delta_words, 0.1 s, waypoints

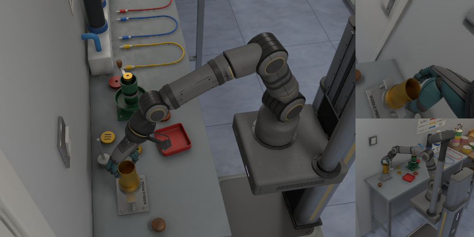R -151 964 581, 1 100 1, -87 1 -50, 40, tips 4 13 103, 19 66 105, 4 66 105. Base. Camera 1118, -1 79 62, 100 1 0

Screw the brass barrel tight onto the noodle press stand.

R up 1 near 2 cw 43 tipleft 1 close 16t517515499i498489499m500495499 B500500500
